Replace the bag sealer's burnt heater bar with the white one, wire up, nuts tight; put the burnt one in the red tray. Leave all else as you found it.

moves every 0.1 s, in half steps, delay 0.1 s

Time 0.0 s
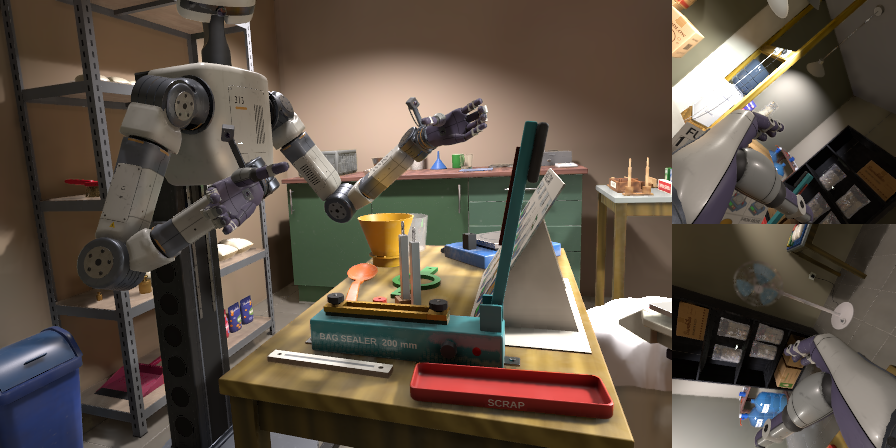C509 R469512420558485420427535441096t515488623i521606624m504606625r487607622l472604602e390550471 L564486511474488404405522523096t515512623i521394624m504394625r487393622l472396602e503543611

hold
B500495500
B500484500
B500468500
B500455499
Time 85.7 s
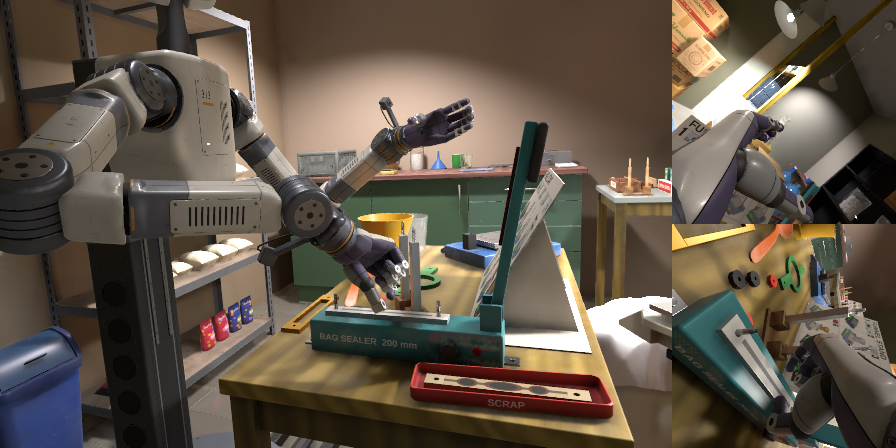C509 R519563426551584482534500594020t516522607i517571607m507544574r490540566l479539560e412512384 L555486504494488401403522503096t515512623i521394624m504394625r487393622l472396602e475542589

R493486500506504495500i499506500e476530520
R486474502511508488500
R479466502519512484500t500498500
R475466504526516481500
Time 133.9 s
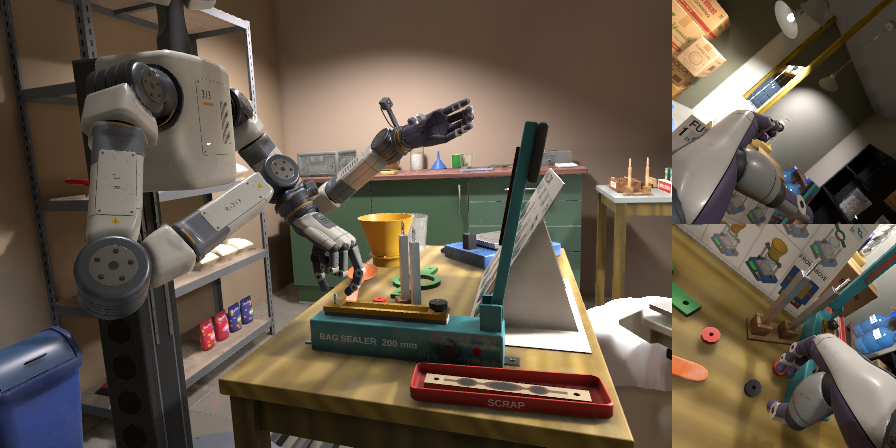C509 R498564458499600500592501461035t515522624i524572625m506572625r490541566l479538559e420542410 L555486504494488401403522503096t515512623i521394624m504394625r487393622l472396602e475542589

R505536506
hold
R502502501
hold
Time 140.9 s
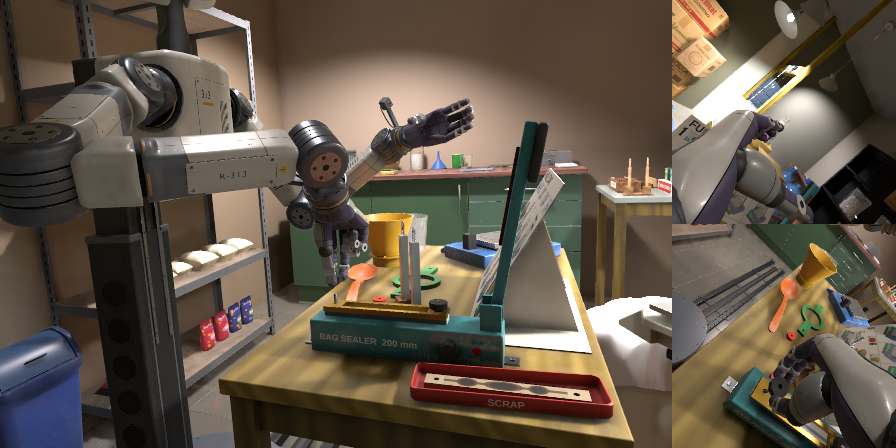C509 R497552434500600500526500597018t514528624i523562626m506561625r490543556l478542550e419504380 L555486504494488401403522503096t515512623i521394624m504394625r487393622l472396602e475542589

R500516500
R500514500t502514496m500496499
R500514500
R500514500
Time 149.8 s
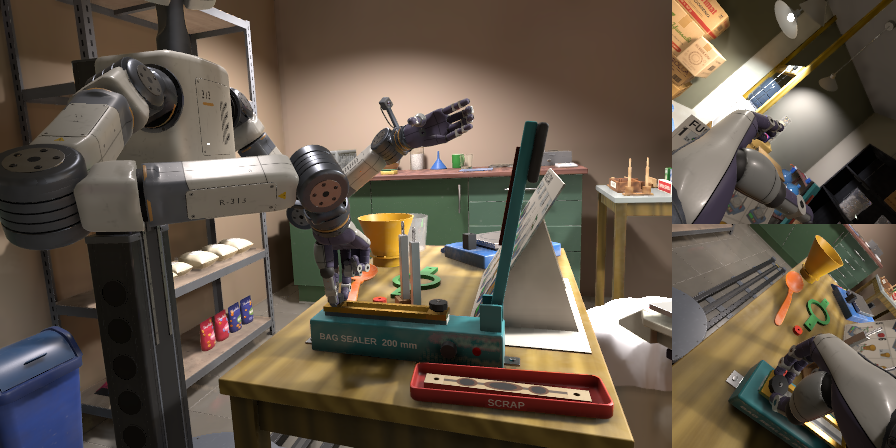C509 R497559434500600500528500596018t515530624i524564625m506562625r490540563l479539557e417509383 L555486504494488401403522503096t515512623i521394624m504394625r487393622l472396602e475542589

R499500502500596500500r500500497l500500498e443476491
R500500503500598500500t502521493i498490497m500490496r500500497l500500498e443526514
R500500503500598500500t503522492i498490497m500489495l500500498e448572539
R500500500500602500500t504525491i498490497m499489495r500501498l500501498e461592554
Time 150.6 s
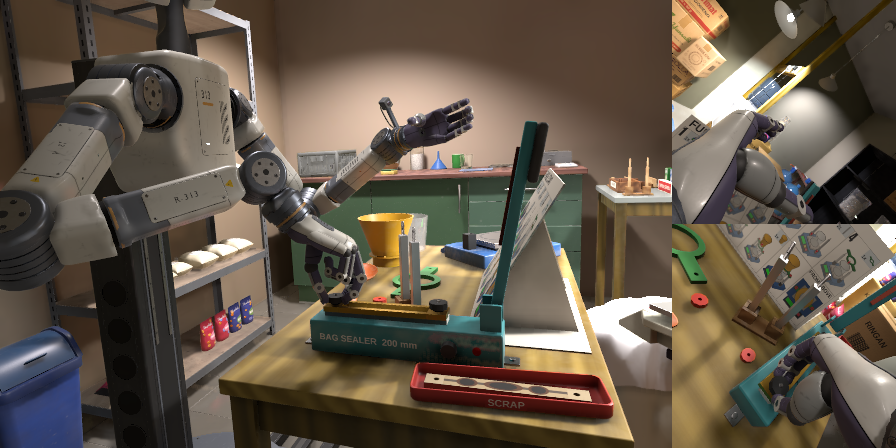C509 R497559434500600501600500496018t511530624i524563625m506562625r490541557l479540552e401526393 L555486504494488401403522503096t515512623i521394624m504394625r487393622l472396602e475542589

R503500500499602502500t510525491r500502499l500501499
R503500500499594502500
R501500498499560502500t514525491m499487494l500501499
hold
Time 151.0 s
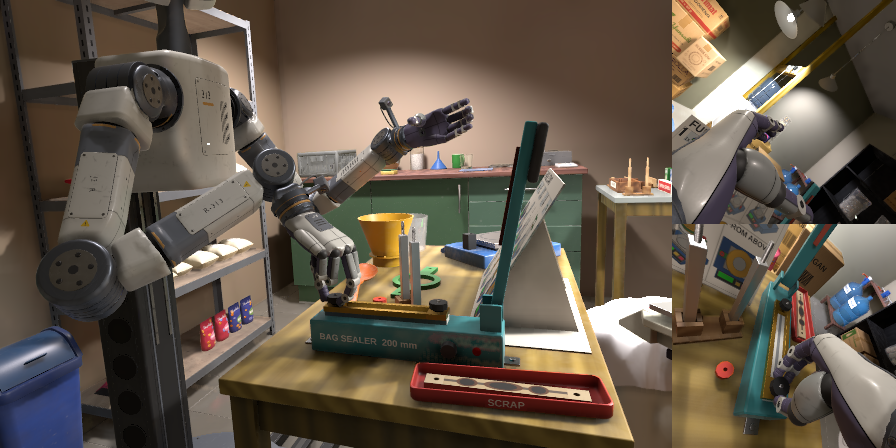C509 R497559434501600501574500433017t508530624i524561624m506563625r490542556l478541551e411544412 L555486504494488401403522503096t515512623i521394624m504394625r487393622l472396602e475542589

Rt516525491m499486494
hold
Rt512518495i498495498m500490496
Rt503505499i499498499m500497499
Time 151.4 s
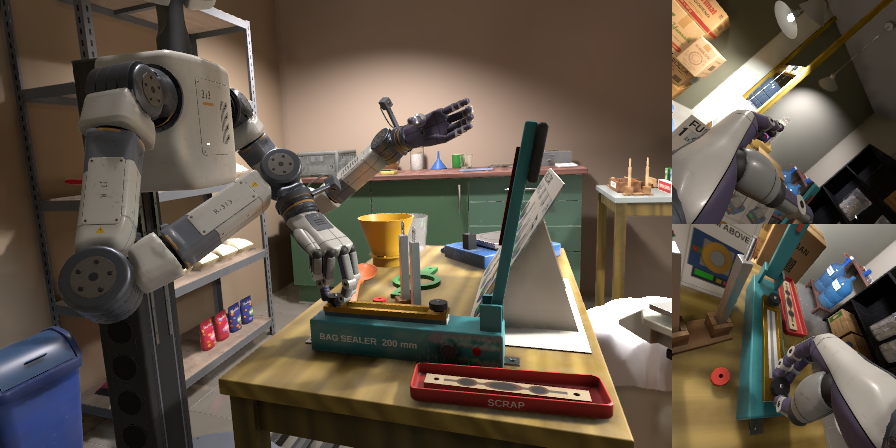C509 R497559434501600500567500426017t508530623i524561624m506563625r490543556l478542551e413545415 L555486504494488401403522503096t515512623i521394624m504394625r487393622l472396602e475542589

R501500496499500502500t499499500i500501500m500501500
Rt500497500i500503500m500503500
R500500497500490503500t502495500i500506500m500506500
R500500500500460503500t505493500i500511500m500508500r500498503l500499501
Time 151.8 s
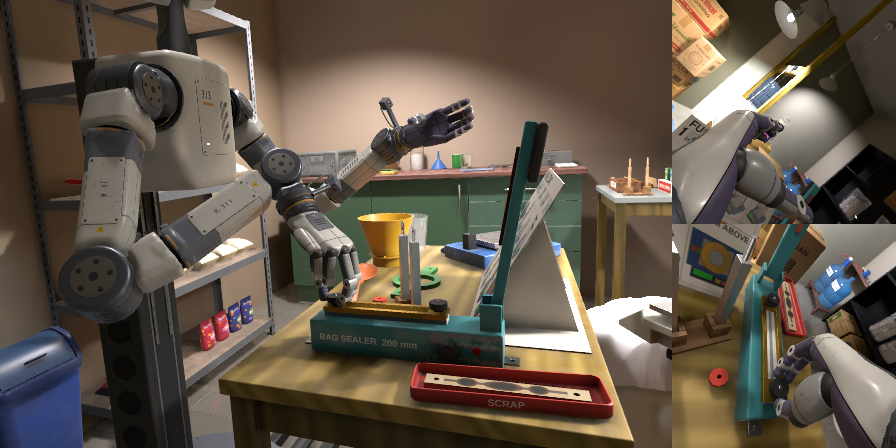C509 R497559434501600500568499427023t507526624i524563624m506565625r490543556l478542551e413545415 L555486504494488401403522503096t515512623i521394624m504394625r487393622l472396602e475542589

R500502500499428502500t507494501i500508501r500498506l501498505
R498502499500410500500t505497501r500499504l500499504
R497500500503414500500r500500502l501499506
R499498502503446500500t501501500i499500500r500500502
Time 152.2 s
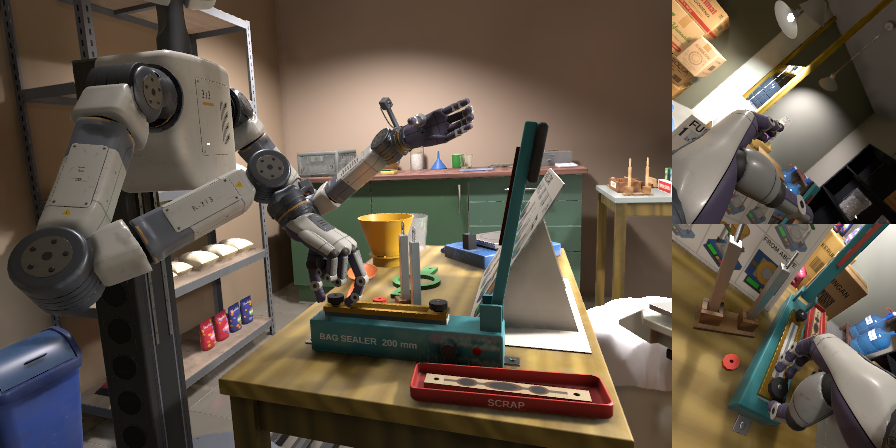C509 R497559433500600500597500476037t514520625i524572625m506572625r490541561l478540556e403533399 L555486504494488401403522503096t515512623i521394624m504394625r487393622l472396602e475542589

Rt501501500l501499504
R500500503500496500500r500500502l500500502
Rr500500502
Rt501506500i500495500m501495500r500500503
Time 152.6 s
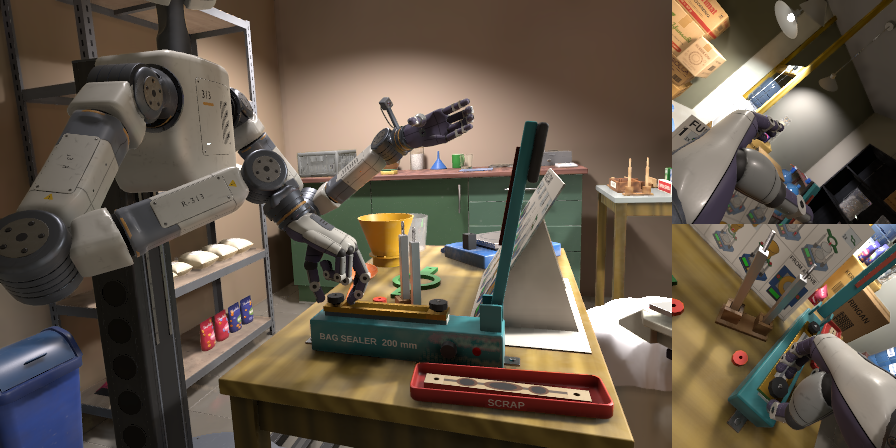C509 R497559434500600500599500484036t514521625i523572625m506572625r490541563l479539559e402530397 L555486504494488401403522503096t515512623i521394624m504394625r487393622l472396602e475542589

hold
Rt500506500i500495500m500495500
Rt500505500i500495500m500495500
Rt500500499i500495500m500495500
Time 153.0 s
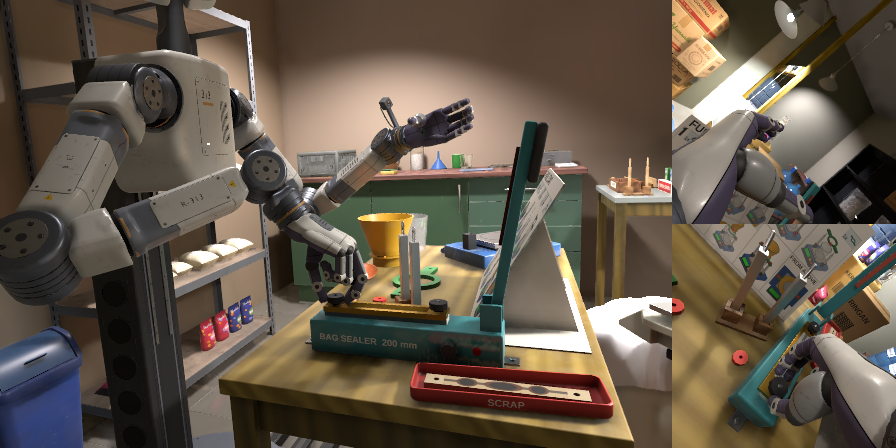C509 R497559434500600500599500484025t515526625i523567625m506567625r490541566l479539560e402530397 L555486504494488401403522503096t515512623i521394624m504394625r487393622l472396602e475542589

Rt500499500i500495500m500495500
Ri500495500m500494500
Rt500503500i500499500m500499500
Rt501516496i499494498m499494497r500500498l500500499
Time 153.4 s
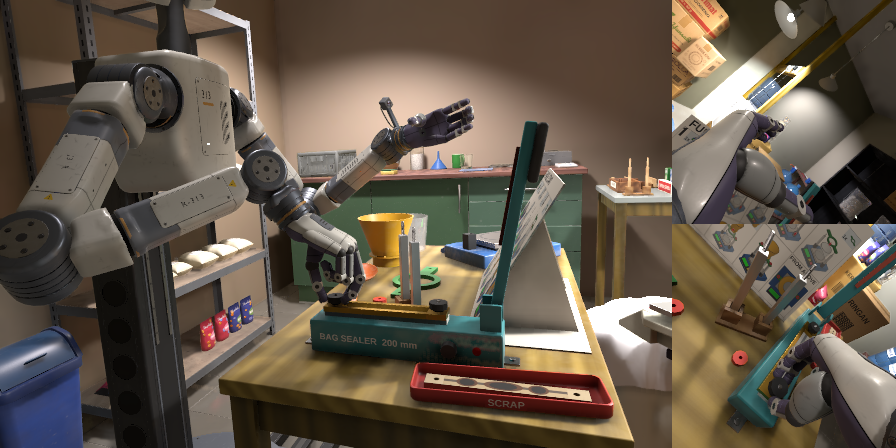C509 R497559434500600500599500484022t515525625i524562626m507561626r490541566l479539560e402530397 L555486504494488401403522503096t515512623i521394624m504394625r487393622l472396602e475542589

Rt503528490i498488495m499489493r500500497l501500497
R500500500500508500500t504534486i497484493m499485492
R501500498500534500500t504532487r500500497l501501497
R501500498500560500500t505532487i497483494m499484493r500500497e530552551
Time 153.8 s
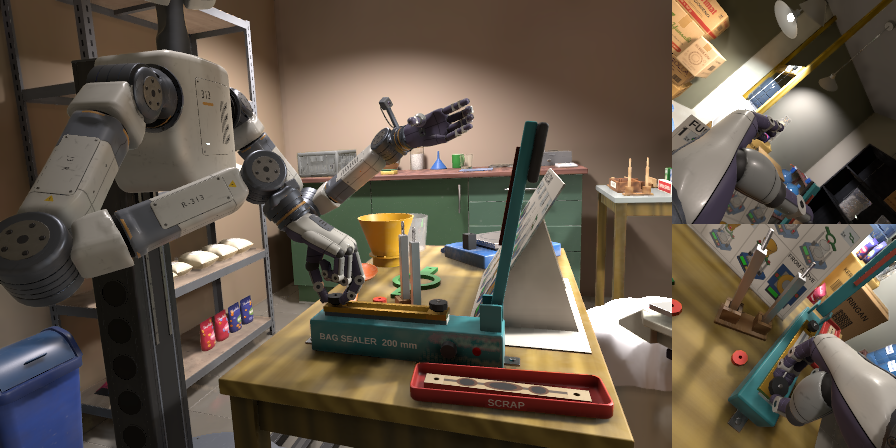C509 R497559434500600500597500475017t513529624i523561625m506561625r490541563l479540556e403533400 L555486504494488401403522503096t515512623i521394624m504394625r487393622l472396602e475542589

R501500498500576500500i498483494l500500498
R500500497499572502500t510532487i498484494r500500497l500500498
R500500497499546502500t514533487i498486495m500482492l500500498
R498500499
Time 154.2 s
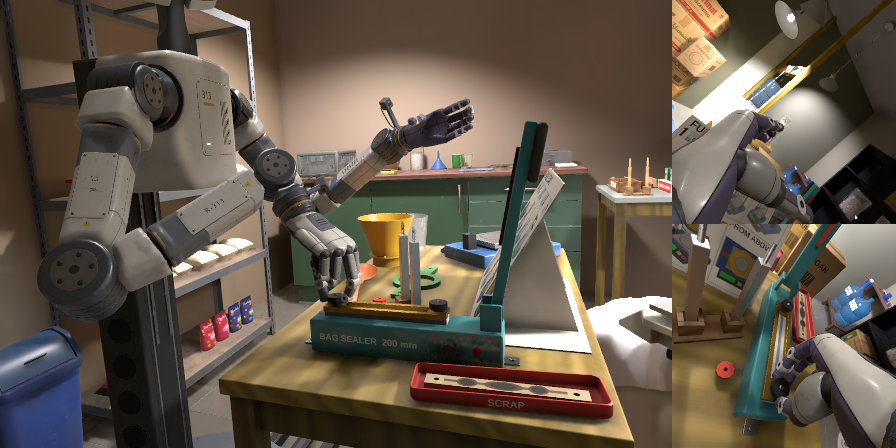C509 R497559434500600501577500437015t505530623i524558624m505561625r490541559l479540554e410542410 L555486504494488401403522503096t515512623i521394624m504394625r487393622l472396602e475542589

Rt518532487r500501498l500501498
hold
Rt514523493i497490496m500487494l500500499
R500500497500500500500t504507499i499497499m500496499r500499501l500499501
Rt500499500i500501500m500501500
R498500499500498500500t500497500i500504500m500503500
